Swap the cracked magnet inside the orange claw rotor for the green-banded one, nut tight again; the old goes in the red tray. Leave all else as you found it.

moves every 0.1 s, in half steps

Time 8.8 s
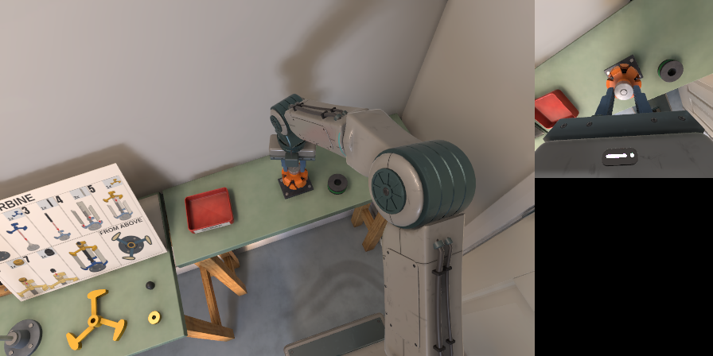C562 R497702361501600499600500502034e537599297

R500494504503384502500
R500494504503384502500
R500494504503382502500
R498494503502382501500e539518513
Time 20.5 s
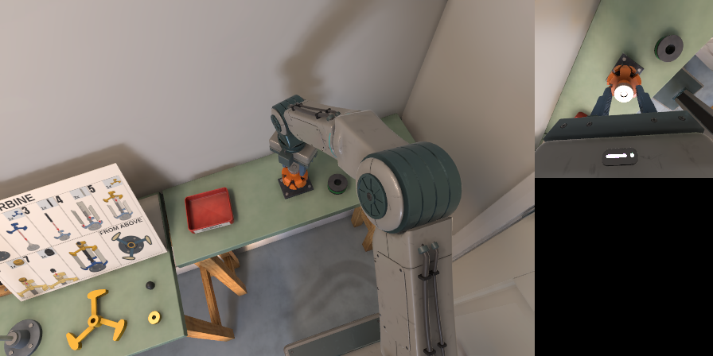C562 R497702361500600500579500438044e532597295

R498500499500616500500
R500502500499616502500
R500500500500616500500
R501500498498616499500
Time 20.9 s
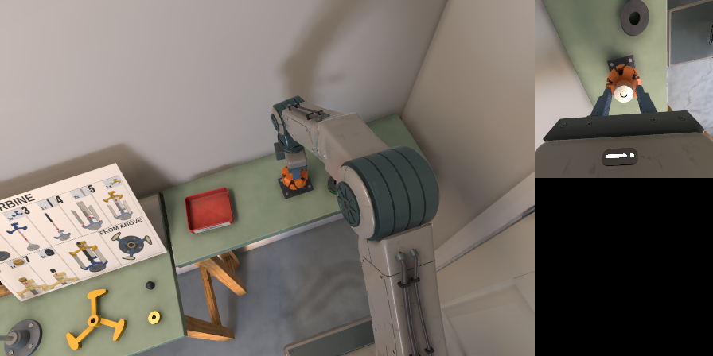C562 R497703361500600500508500400044e525596293

R501500498498614499500
R500500500500602500500e476500493
R500500500500586500500
R500500500500558500500
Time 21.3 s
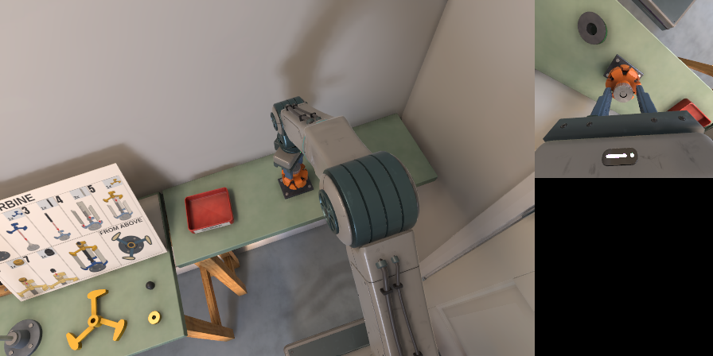C562 R497702361500600500443500418044e520595291

R500500500500530500460
R500500500500512500460
R499500497500498500466
R499500497500466500500
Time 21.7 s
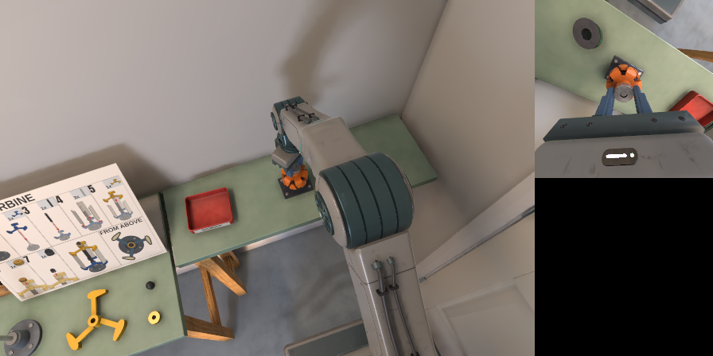C562 R497703362500600500439500421033e518595291

R499500497500430500500
R499500497500402500500
R499498497500388500500
R499498497500382500500
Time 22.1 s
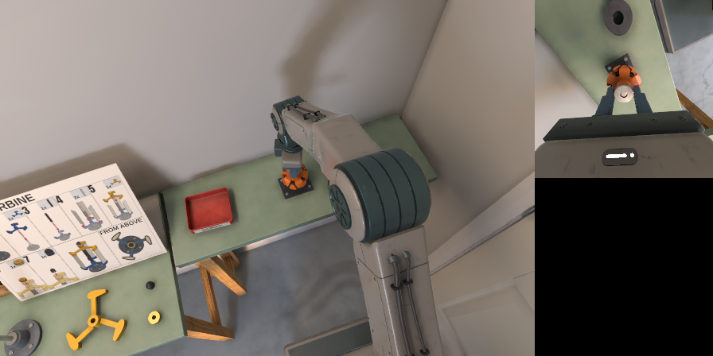C562 R497703361500600500502500400033e523596292

R498498499502380501500e541504512
R498498499502380501500
R500498500502382501500
R500498500502382501500
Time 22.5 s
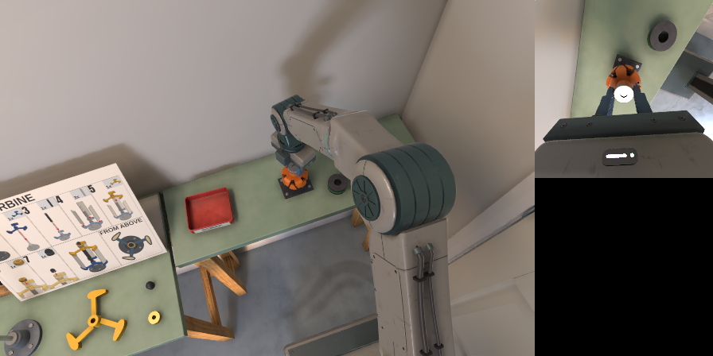C562 R497703361500600500576500435033e530597295

R500496500502382501500
R500496500502382501500e540508511
R500496500502384501500
R500496500502384501500
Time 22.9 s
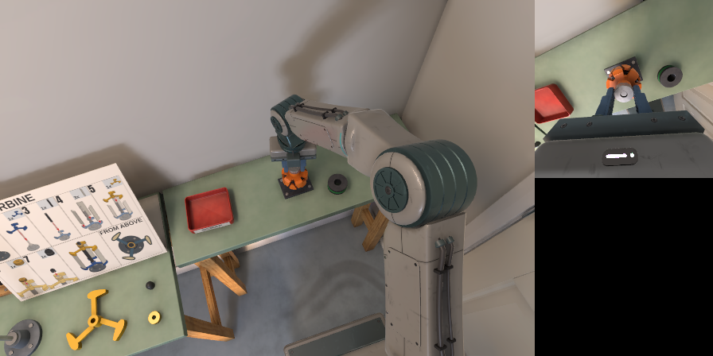C562 R497703361500600500599500512033e537599298

R500496500502384501500
R500496500502384501500e540514514
R500496500502384501500
R500494500502382501500
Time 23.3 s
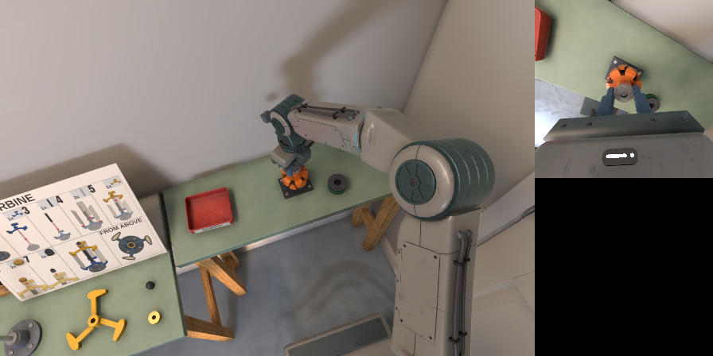C562 R497703361500600500558500581033e545602300

R500494500502382501500
R500494500502384501500e537522512
R500494500502384501500
R500494500503384502500
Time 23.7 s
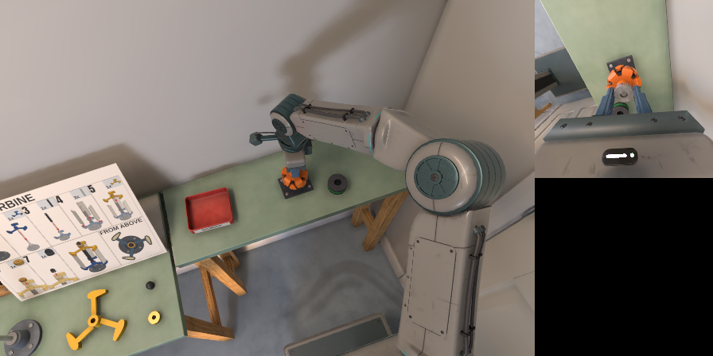C562 R497703361500600499479501598033e551607303

R500494500503384502500
R500494500503382499500e532526512
R502492501504384500500
R502492501503394502500
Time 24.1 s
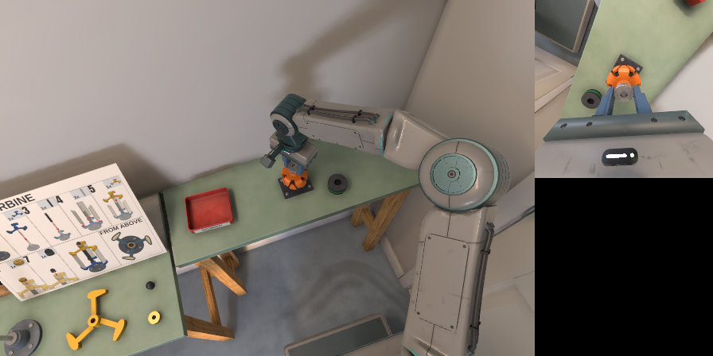C562 R497703361500600499414501551033e558612306

R502492501502410501500
R502492501502444501500
hold
hold
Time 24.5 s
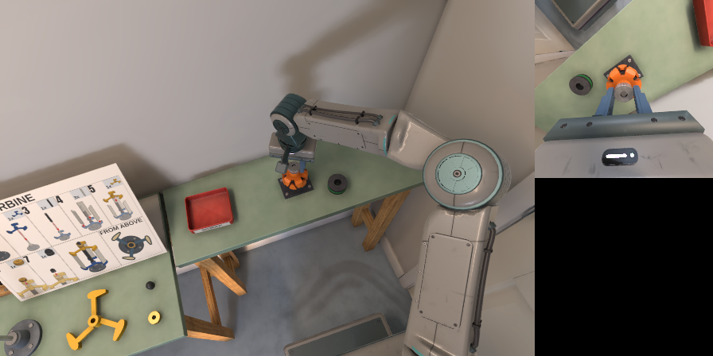C562 R497703361500600499402500520033e560615307

hold
R501498498500500500500
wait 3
R500500500500500500500
hold
hold
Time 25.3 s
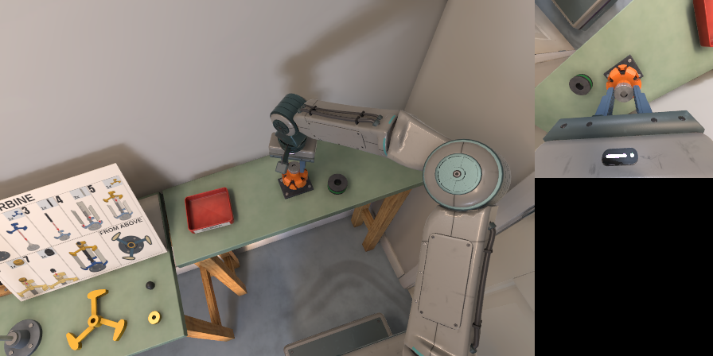C562 R497703361500600499402501519033e560615307

hold
R502496501502502501511
R502494501502510501500
R502494501502536501500
R498498499500566500500
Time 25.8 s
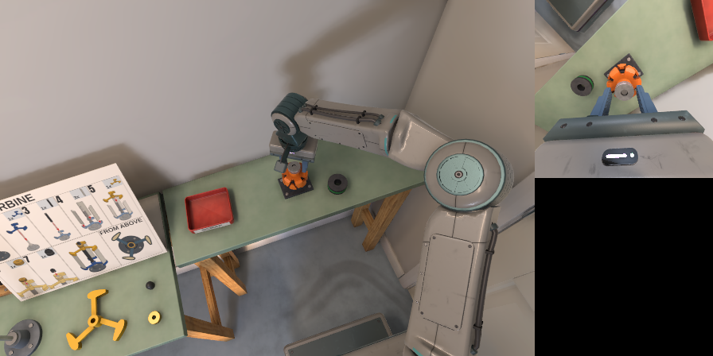C562 R497702361500600500405500530044e560613306

R498500499499592502500
R500500500499608502500e478476490
R501500498497614501500
R500500500497616501500
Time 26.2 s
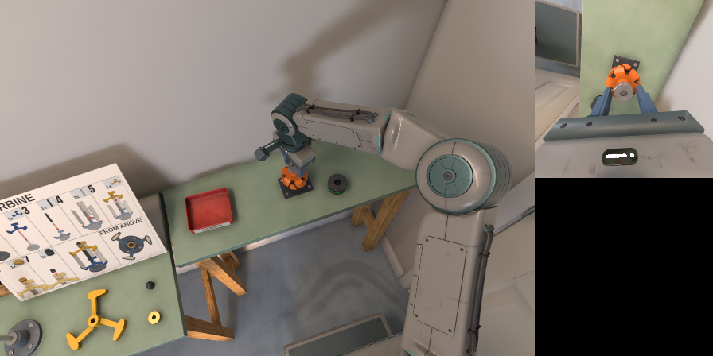C562 R497702361499600500439500580044e555608304

R498500499500616500500
R500500500498616499500e469478486
R498500499497616501500
R500500500499616502500
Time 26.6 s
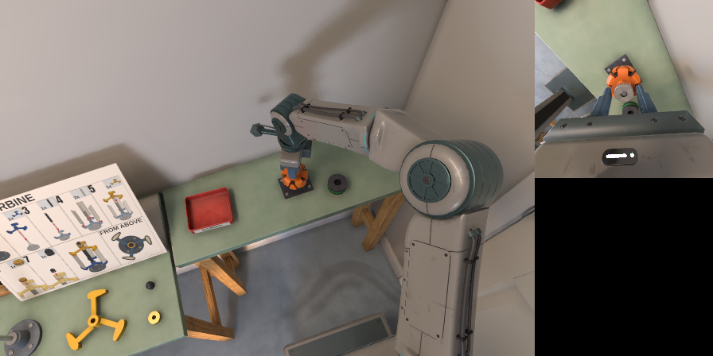C562 R497702361500600500527500596044e548604301

R501500498500616500500
R501500498498616499500e468484488
R498500499497616501500
R500500500499616502500
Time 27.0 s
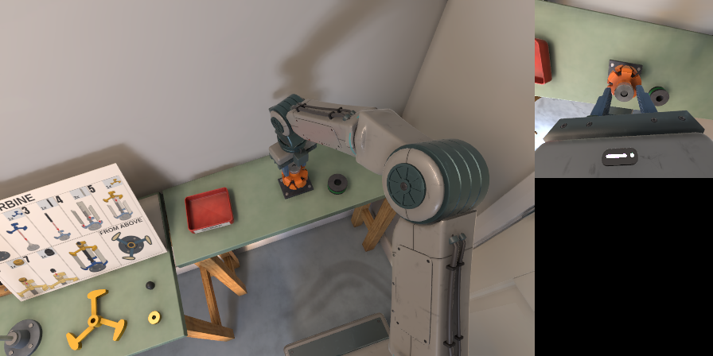C562 R497702361500600500589500545044e541600299

R498500499499614502500
R500500500497614501500
R500502500497616501500e468492491
R500500500498616499500
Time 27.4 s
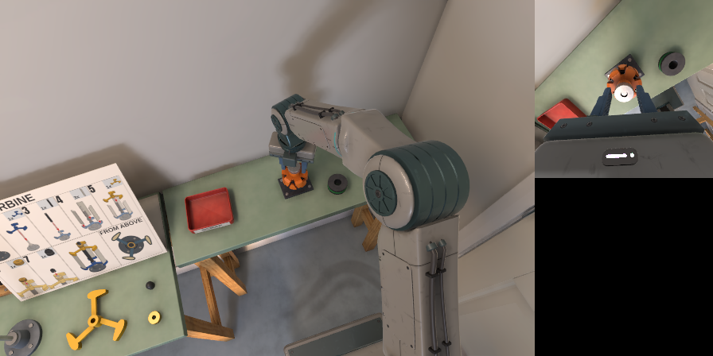C562 R497702361499600500594500465044e534597296

R500500500500616500500
R500500500500616500500
R501502498498616499500
R500500500498616499500e471496490
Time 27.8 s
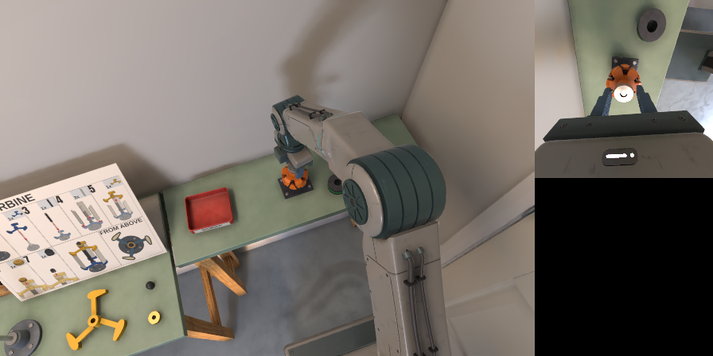C562 R497702361500600500538500408044e526596294

R500500500500616500500
R500500500500614500500
R498500499500602500500
R498500499500586500500
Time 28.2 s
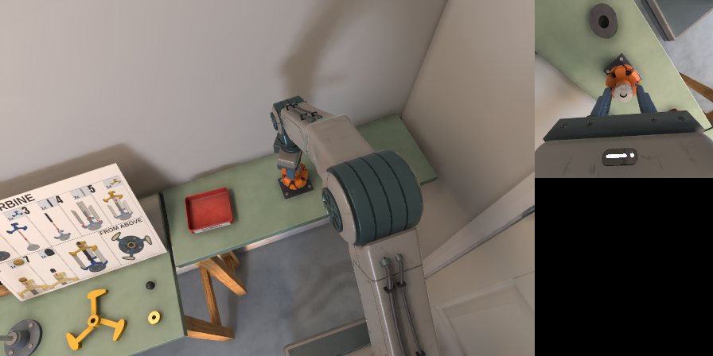C562 R497702361500600500461500408044e520595291

R503500499500558500500
R503500499500530500460
R500500500500512500460
R498500499500498500490
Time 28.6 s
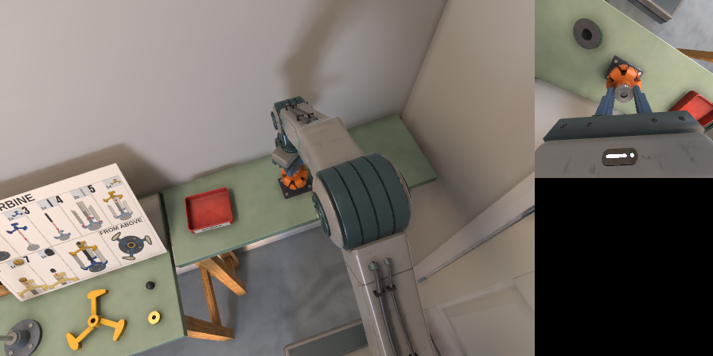C562 R497702361500600501437500423033e517595291

R498500499500466500490
R498500499500430500490
R498500499500402500500e535502511
R498498499500390500500
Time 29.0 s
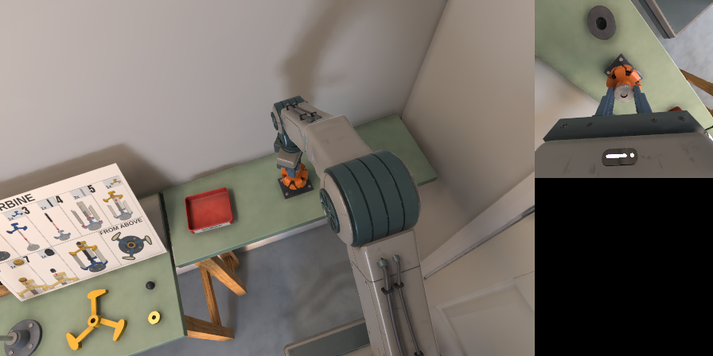C562 R497702361500600500473500404033e521595292

R498498499500384500500
R498498499502382501500
R498498499502382501500
R498498499502382501500
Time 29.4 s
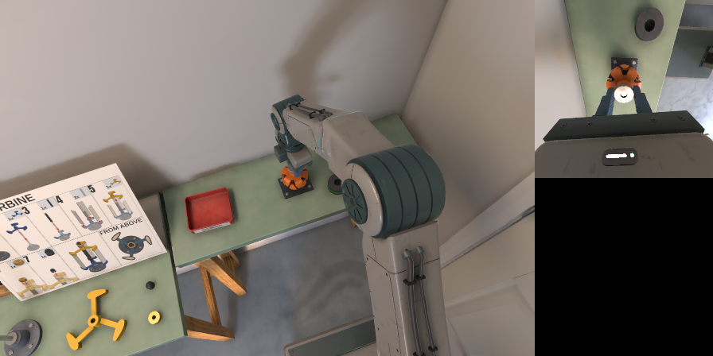C562 R497702361500600500552500415033e528596294

R498498499502382501500e540506511
R498496499502384501500
R498496499502384501500
R498496499503382502500
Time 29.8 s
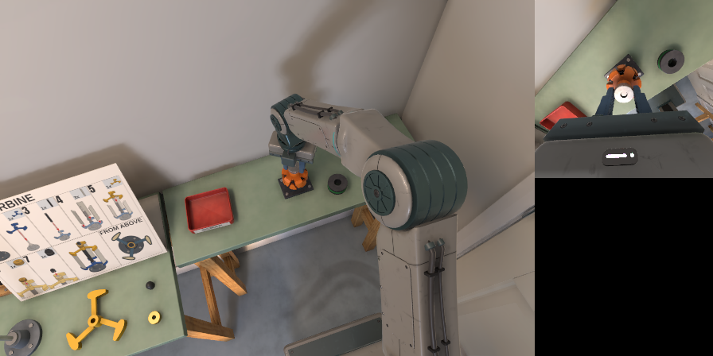C562 R497702361500600499598499481033e535598297

R498496499503382502500e541510512
R498496499502382501500
R498496499502384501500
R500494500502384501500
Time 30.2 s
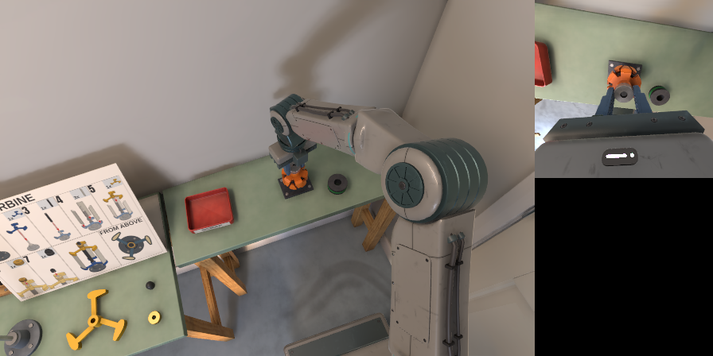C562 R497702361500600500580500560033e542600299

R500494500502384501500
R500494500502382501500e539520513
R500494500502384501500
R500494500502384501500
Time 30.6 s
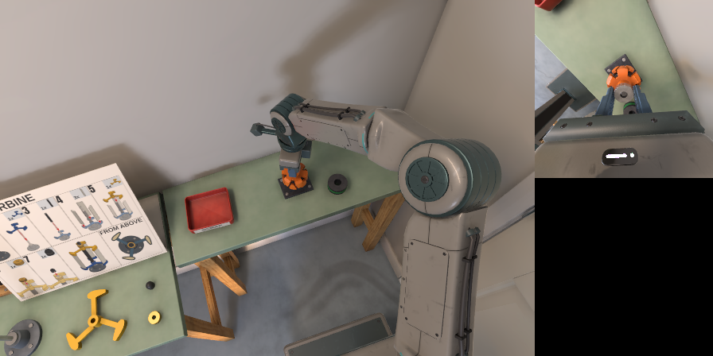C562 R497703361500600499510501600033e549605302

R500494500503384502500e537522512
R502494501503382502500
R502494501503382502500
R502492501503386502500
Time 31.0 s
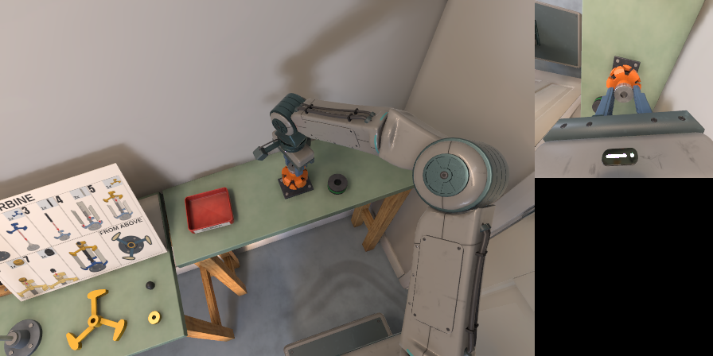C562 R497703361500600499433501574033e555610305

R501492503503394502500e532526509
R501492503503410502500e527524509
R501492503503444502500
hold
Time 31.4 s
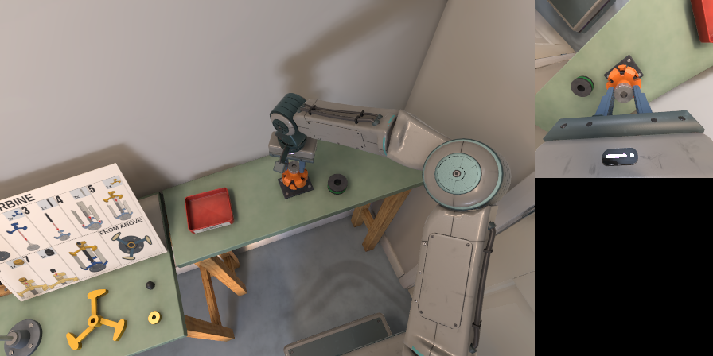C562 R497703361501600499402501522033e560615307

hold
hold
R500500500500500500500
hold
hold
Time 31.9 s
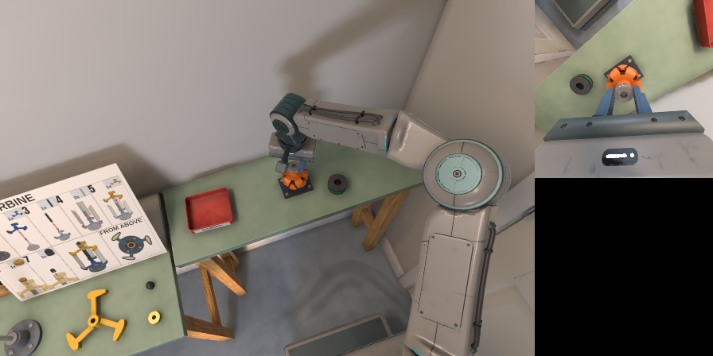C562 R497703361501600499402501519033e560615307

hold
R500500500500500500500
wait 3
R502496501502504501511
R501494503503512502500
R501494503502536501500
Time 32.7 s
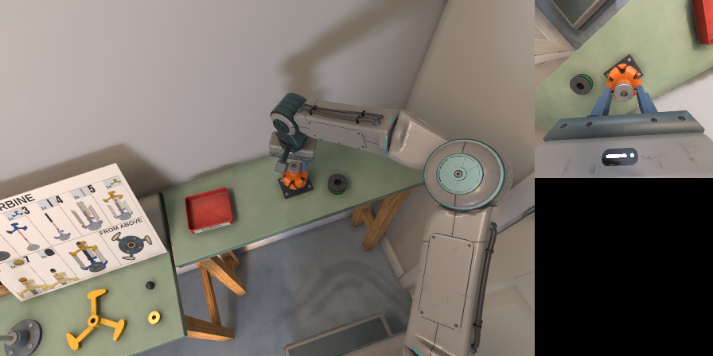C562 R497702361500600500403500523044e560614307

R500498500499564502500
R498500499499592502500
R501500498499608502500e477474489
R499500497497614501500
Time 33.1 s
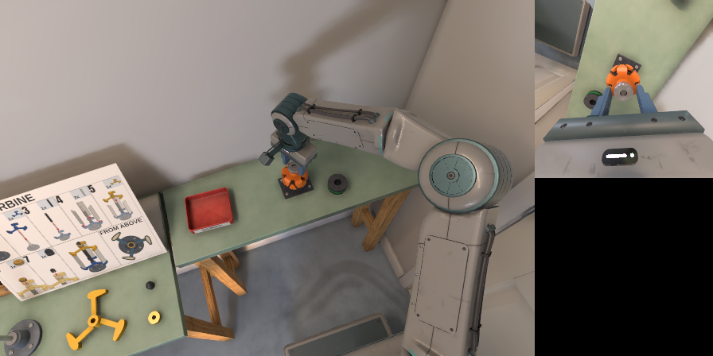C562 R497702361499600500432499573044e556609305

R500502500497616501500
R500500500498616499500e469476486
R501500498498616499500
R500500500497616501500
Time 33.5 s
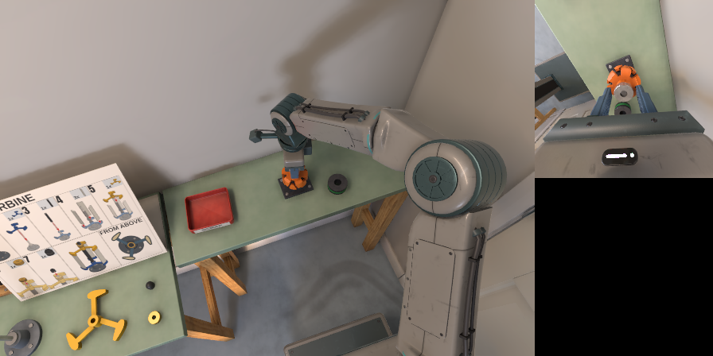C562 R497702361500600500507500600044e550604302

R498500499499616502500
R498500499499616502500
R500500500498616499500e470484487
R500500500498616499500
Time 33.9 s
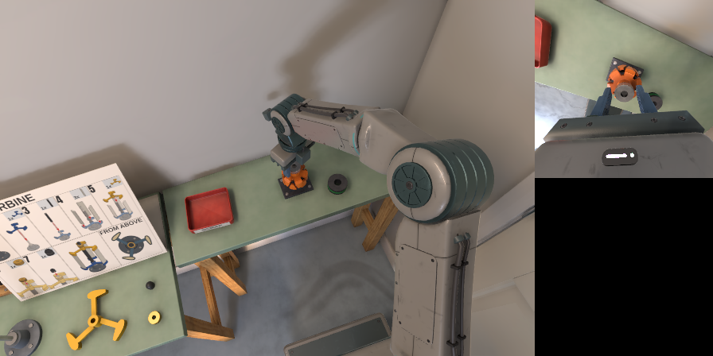C562 R497702361500600500578500562044e543600299

R500500500497616501500
R499500497499616502500
R500500500500616500500
R500500500498614499500
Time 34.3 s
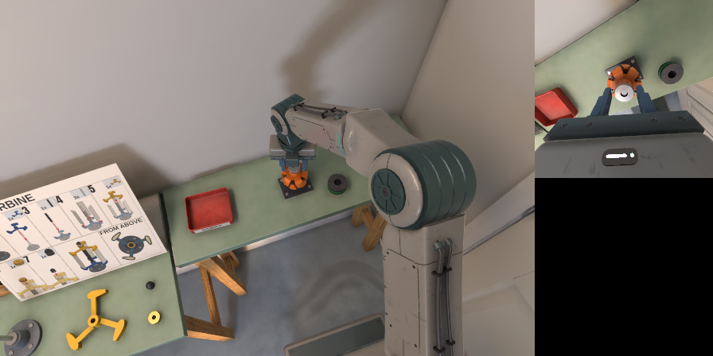C562 R497702361500600500599500485044e535597296

R500500500497614501500e471492490
R501500498499616502500
R501500498500616500500
R498500499498616499500
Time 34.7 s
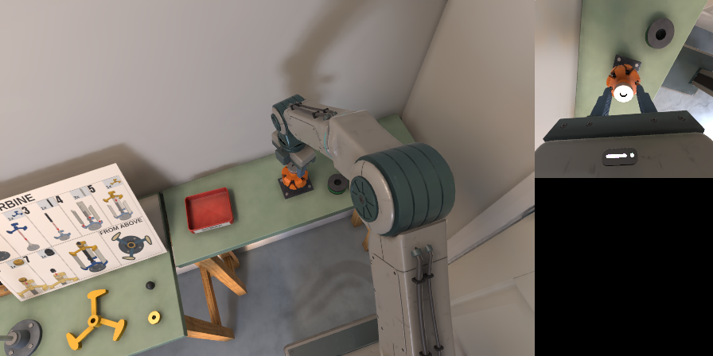C562 R497702361500600500556500417044e528595294

R499500502498616499500e470498492
R502502501500616500500
R501500498500614500500
R498500499500602500500
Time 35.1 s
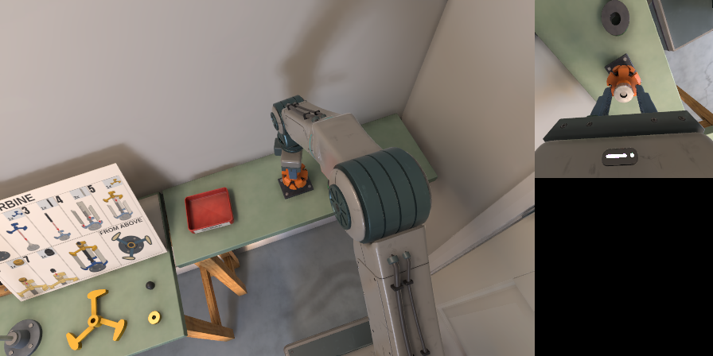C562 R497702361500600500478500402044e522595292

R500500500500586500500
R502502501500558500500
R501500498500530500460
R500500500500512500460
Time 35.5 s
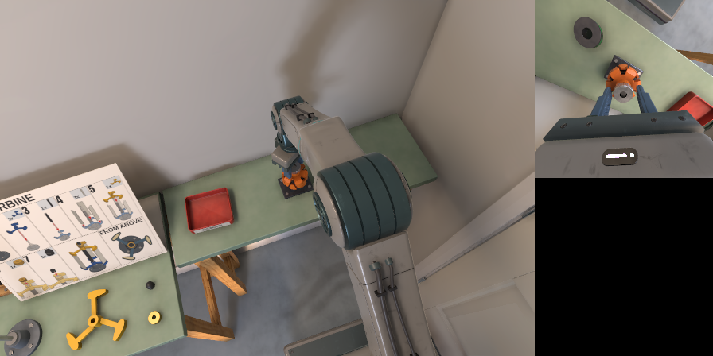C562 R497702361500600500438500422036e517595291

R500500500500498500464
R499500497500466500500
R499498497500430500500
R499498497500402500500e535500511
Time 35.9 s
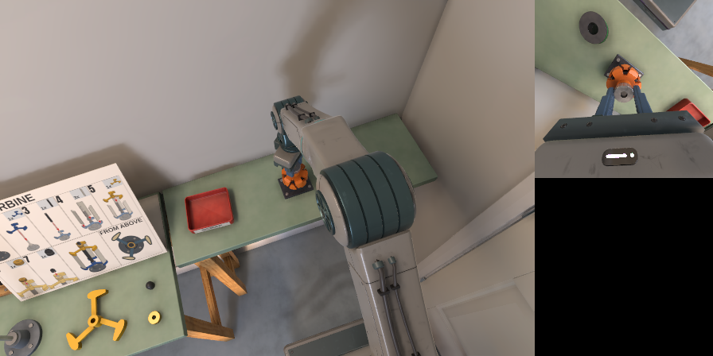C562 R497702362500600500456500410033e519595291

R499498497500388500500
R498498499500384500500
R498498499502382501500
R498498499502380501500
